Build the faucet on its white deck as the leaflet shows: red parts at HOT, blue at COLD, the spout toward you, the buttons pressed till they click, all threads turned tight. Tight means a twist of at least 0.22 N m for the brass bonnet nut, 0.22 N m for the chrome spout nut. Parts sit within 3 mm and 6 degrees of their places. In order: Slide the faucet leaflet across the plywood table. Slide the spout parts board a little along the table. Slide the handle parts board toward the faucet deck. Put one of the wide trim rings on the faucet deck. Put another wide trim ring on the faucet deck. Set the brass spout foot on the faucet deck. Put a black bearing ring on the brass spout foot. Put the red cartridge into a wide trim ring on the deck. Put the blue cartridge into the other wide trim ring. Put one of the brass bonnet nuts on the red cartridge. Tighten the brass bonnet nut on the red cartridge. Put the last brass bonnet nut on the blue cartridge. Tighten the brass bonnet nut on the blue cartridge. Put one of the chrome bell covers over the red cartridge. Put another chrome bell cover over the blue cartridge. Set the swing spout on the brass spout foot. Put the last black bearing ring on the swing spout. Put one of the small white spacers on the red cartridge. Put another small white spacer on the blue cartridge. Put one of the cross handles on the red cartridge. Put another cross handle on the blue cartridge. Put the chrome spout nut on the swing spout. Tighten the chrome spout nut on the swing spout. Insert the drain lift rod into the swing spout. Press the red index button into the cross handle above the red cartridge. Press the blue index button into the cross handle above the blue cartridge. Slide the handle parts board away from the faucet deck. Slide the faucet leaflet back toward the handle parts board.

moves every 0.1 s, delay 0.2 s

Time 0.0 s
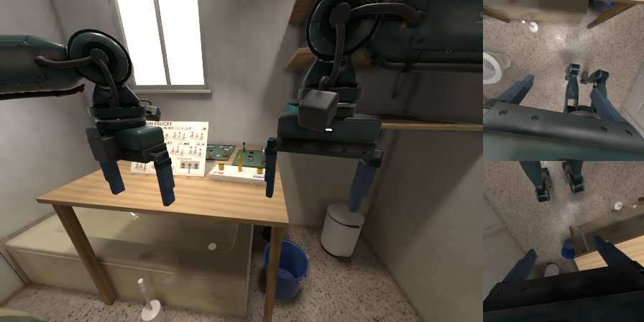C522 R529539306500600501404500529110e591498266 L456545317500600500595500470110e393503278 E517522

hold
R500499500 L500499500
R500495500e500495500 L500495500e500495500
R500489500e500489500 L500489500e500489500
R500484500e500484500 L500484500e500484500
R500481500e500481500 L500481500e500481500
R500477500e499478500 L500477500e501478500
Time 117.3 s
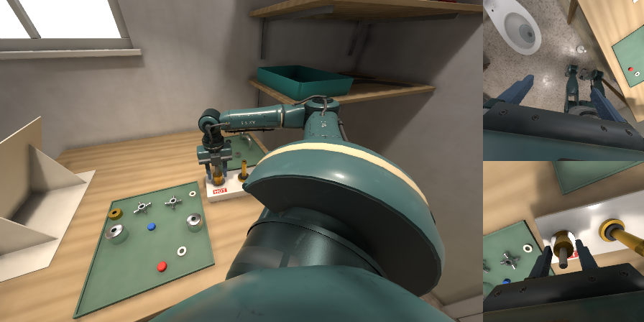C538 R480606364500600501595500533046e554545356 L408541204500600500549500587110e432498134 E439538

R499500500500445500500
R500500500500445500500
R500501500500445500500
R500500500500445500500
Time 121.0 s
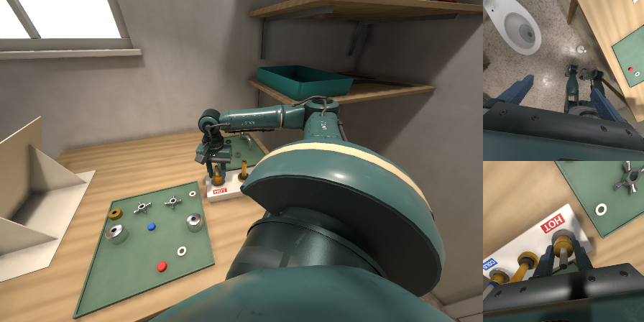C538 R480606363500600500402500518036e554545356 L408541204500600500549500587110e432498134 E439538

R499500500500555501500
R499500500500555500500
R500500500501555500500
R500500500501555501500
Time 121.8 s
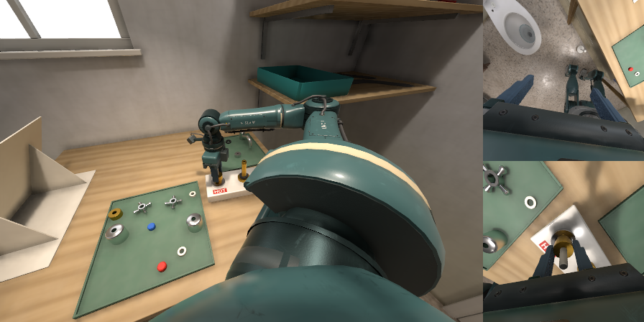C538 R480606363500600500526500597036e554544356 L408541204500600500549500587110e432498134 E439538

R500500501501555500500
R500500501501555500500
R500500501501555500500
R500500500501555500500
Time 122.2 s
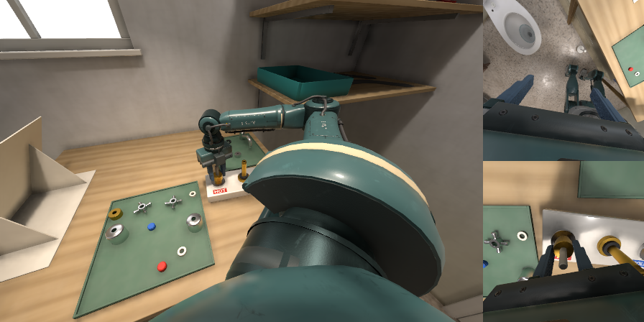C538 R480606363499600500588500547036e554545356 L408541204500600500549500587110e432498134 E439538

R500500500500555500500
R500500500500555500500
R500500500500555500500
R500500500500555500500
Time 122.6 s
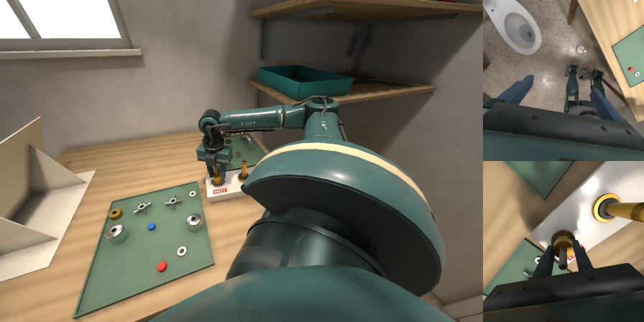C538 R480606363499600500594501467036e554545356 L408541204500600500549500587110e432498134 E439538

R500500500500555500500
R500500500500552500500
R500500500500533500500
hold
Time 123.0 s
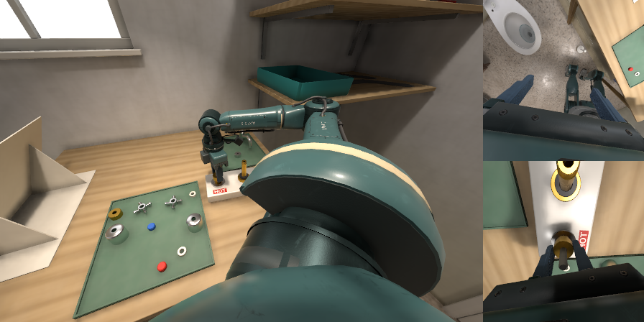C538 R480606363499600500540501408036e554545356 L408541204500600500549500587110e432498134 E439538

hold
hold
R500500500500500500510
R500500500500500500509
hold
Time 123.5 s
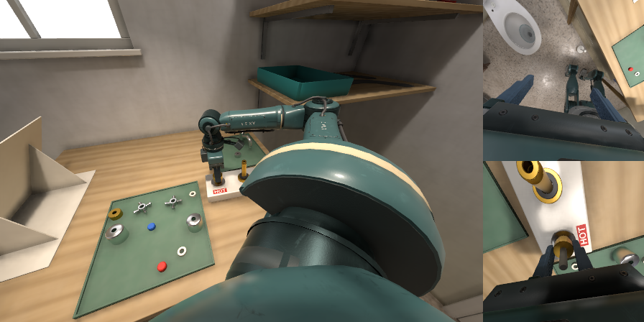C538 R480606363500600500522501402036e554545356 L408541204500600500549500587110e432498134 E439538

hold
R500500500500488500500
R500500500500466500500
R500500500500450500500
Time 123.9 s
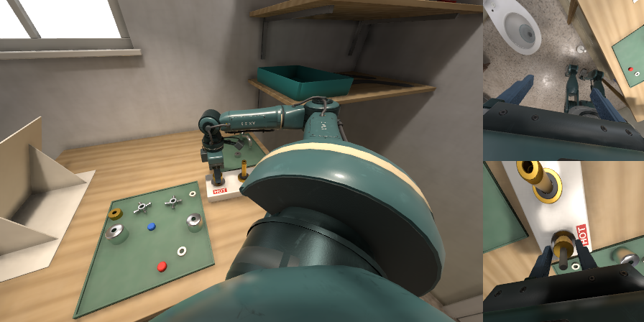C538 R480606363500600500521501402045e554545356 L408541204500600500549500587110e432498134 E439538

R500500500500446500500
R500500500500445500500
R500500500500445500500
R500500500500445500500
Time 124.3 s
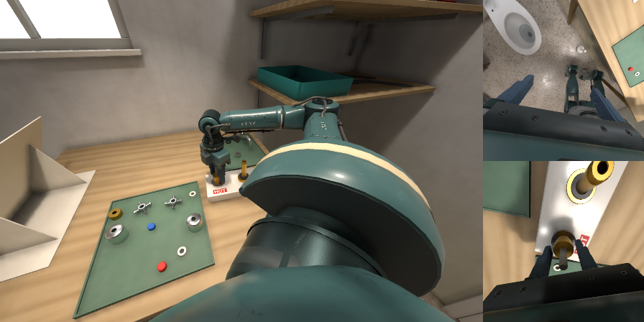C538 R480606363499600500576501435045e554545356 L408541204500600500549500587110e432498134 E439538

R500500500500445500500
R500500500500445500500
R500500500500445500500
R500500500500445500500
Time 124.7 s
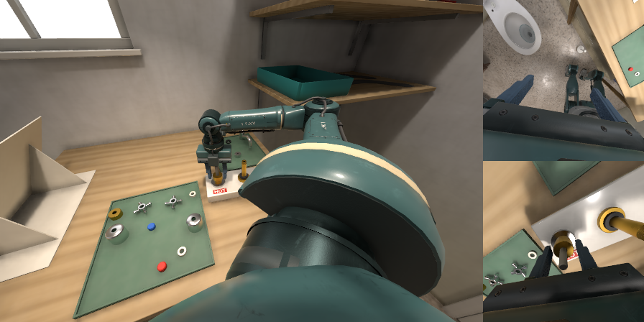C538 R480606363499600500599500511045e554545356 L408541204500600500549500587110e432498134 E439538

R500500500500445500500
R500500500500445500500
R500500500500445500500
R500500500500445500500
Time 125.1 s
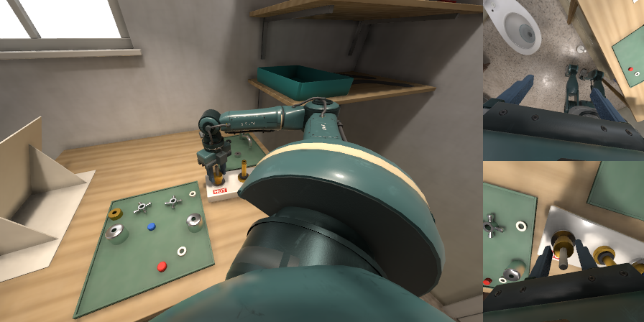C538 R480606363499600500559500581045e554546356 L408541204500600500549500587110e432498134 E439538

R500500500500445500500
R500500500500445500500
R500500500500445500500
R500500500500445500500
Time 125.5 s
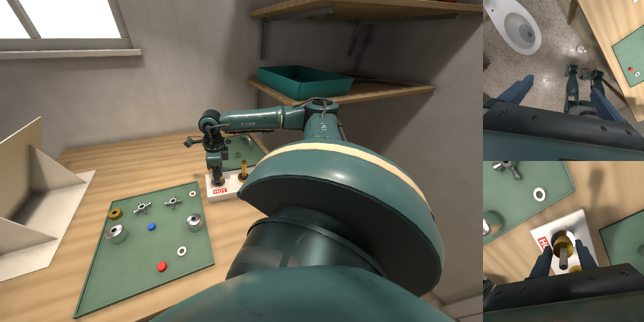C538 R480606363499600501480499598045e554546356 L408541204500600500549500587110e432498134 E439538

R500500500500445500500
R500500500500446500500e500497501
R500500500500445500500
R500500500500445500500
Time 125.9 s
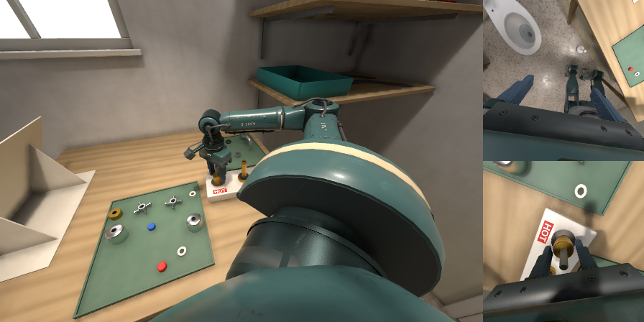C538 R480606363499600501415499552045e555546356 L408541204500600500549500587110e432498134 E439538

R500500500500445499500
R500500500500445499500
R500500500500445500500
R500500500500445500500
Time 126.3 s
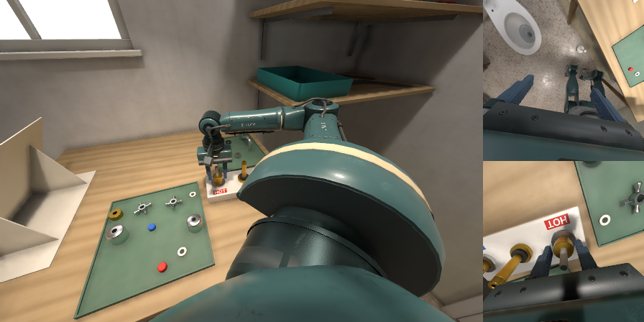C538 R480607363500600501404500473045e554546356 L408541204500600500549500587110e431498134 E439538

R500500500500445500500
R500500500500457500500
R500500500500480500500
R500500500500495500500
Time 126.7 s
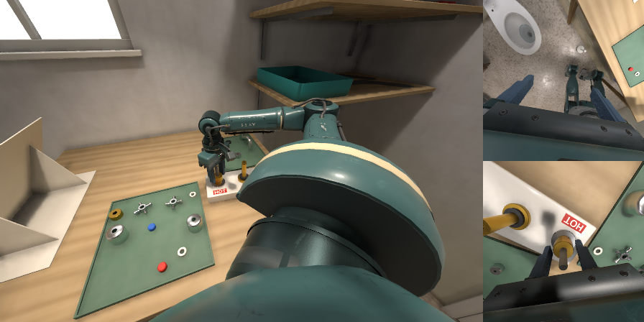C538 R479607363499600501455500411045e554546356 L408541204500600500549500587110e431498134 E439538

hold
hold
R500500500500500500460
R500500500500500500460
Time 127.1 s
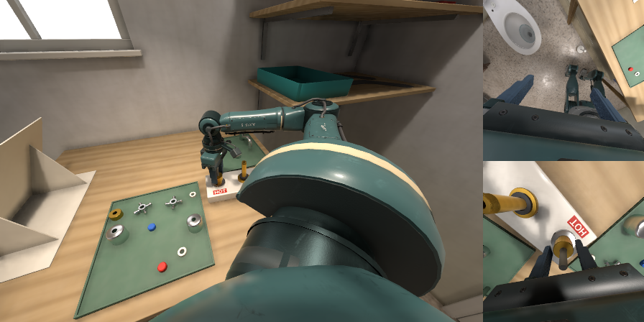C538 R480607363499600501472500404045e554546356 L408541204500600500549500587110e432498134 E439538

R500500500500500500460
R500500500500500500490
R500500500500504500490
R500500500500523500490
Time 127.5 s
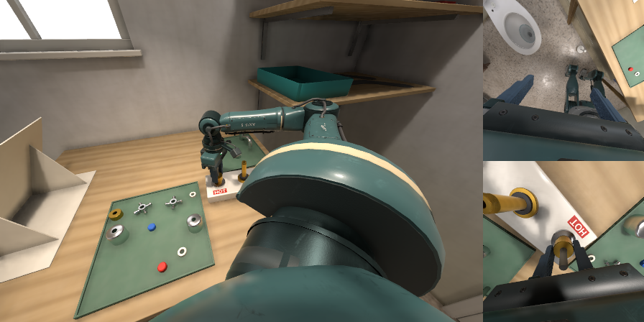C538 R480607363499600501472500404036e554546356 L408541204500600500549500587110e432498134 E439538

R500500500500544500500
R500500500500553500500
R500500500500555500500
R500500500500555500500
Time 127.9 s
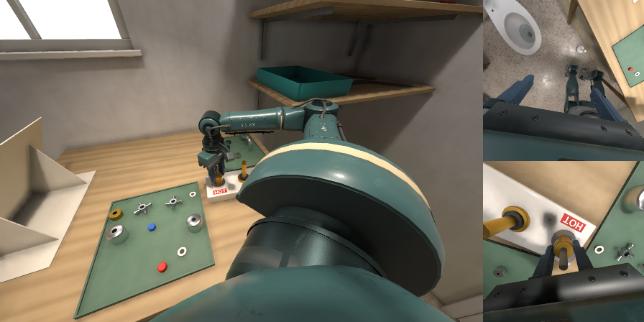C538 R480607363500600501434500425036e554546356 L408541204500600500549500587110e432498134 E439538

R500500500500555500500
R500500500500555500500
R500500500500555500500
R499500500501555500500
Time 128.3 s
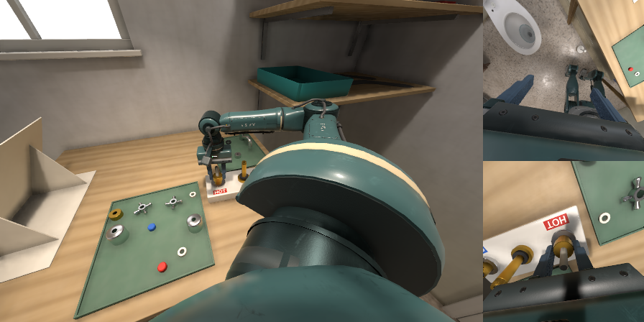C538 R480607363500600500400500498036e554547356 L408541204500600500549500587110e432498134 E439538

R499500500501555500500e500496500 Le500501500
R499500500500555501500
R499500500500556501500
R500500500500556501500
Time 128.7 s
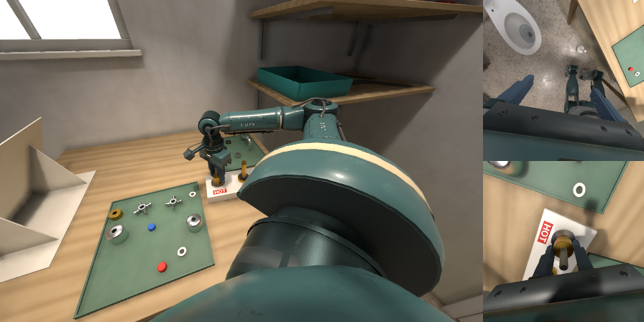C538 R480607363500600501430499571036e554546356 L408541204500600500549500587110e431498134 E439538

R499500500501555501500
R499500500501555500500
R499500500501555500500
R500500500501555500500
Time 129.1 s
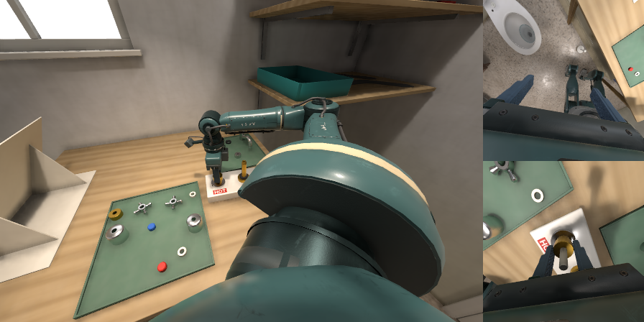C538 R480607363500600500506500600036e554546356 L408541204500600500549500587110e431498134 E439538

R500500501501555500500
R500500501501555500500
R500500501501555500500
R500500501501555500500
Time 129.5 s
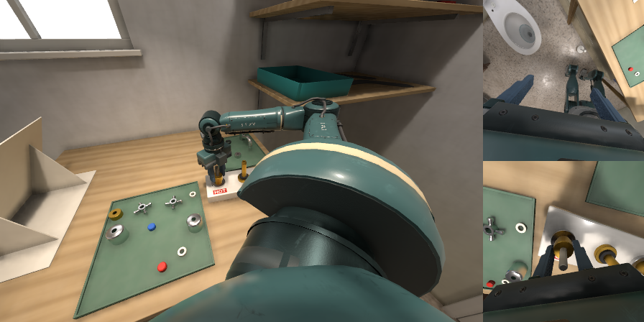C538 R480607363499600500577500564036e554546356 L408541204500600500549500587110e431498134 E439538

R500500501501555500500
R500500500501555500500
R500500500500555500500
R500500500500555500500
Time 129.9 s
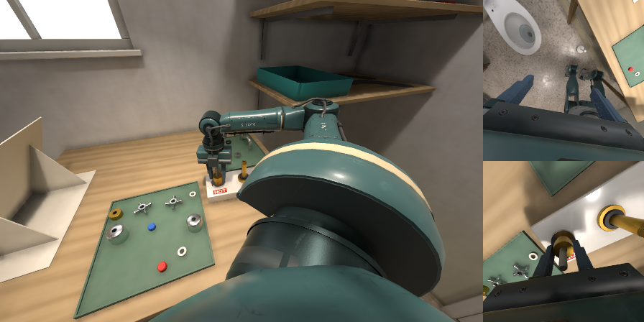C538 R480607363499600500599501487036e555546356 L408541204500600500549500587110e431498134 E439538

R500500500500555500500
R500500500500555500500
R500500500500552500500
R500500500500532500500
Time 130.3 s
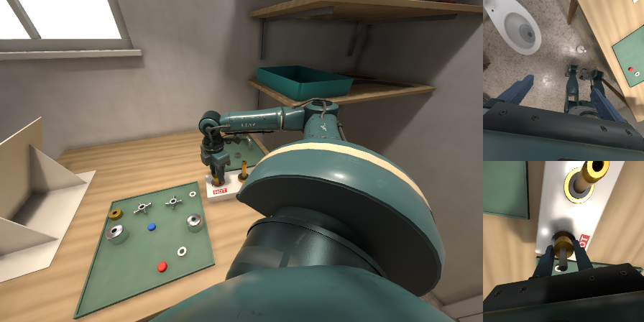C538 R480607363500600501557501418036e554546356 L408541204500600500549500587110e432498134 E439538

R500500500500511500500
R500500500500502500500
hold
R500500500500500500510
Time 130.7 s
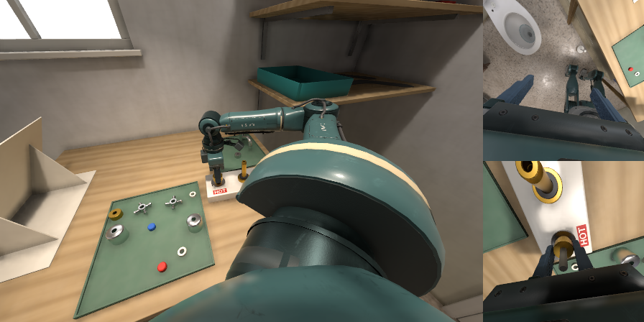C538 R480607363500600501522501402036e554546356 L408541204500600500549500587110e432498134 E439538

R500500500500500500509
hold
hold
R500500500500496500500
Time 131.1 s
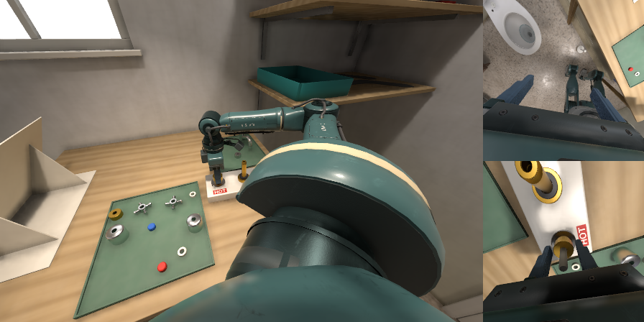C538 R480607363500600501521501402045e554546356 L408541204500600500549500587110e431498134 E439538

R500500500500478500500
R500500500500458500500
R500500500500449500500
R500499500500448500500
